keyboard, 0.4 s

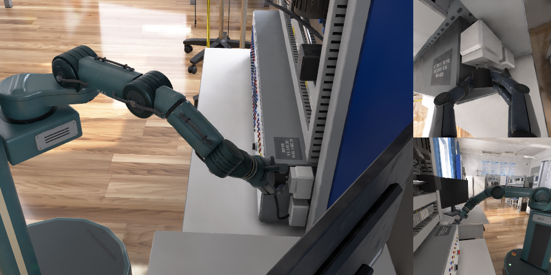R 187 798 932, 63 64 45, -4 60 -80, 23, tips 0 -19 121, 10 19 123, -10 18 123. Camera 987, 1 58 81, 100 -1 0

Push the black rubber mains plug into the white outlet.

> d6 x15
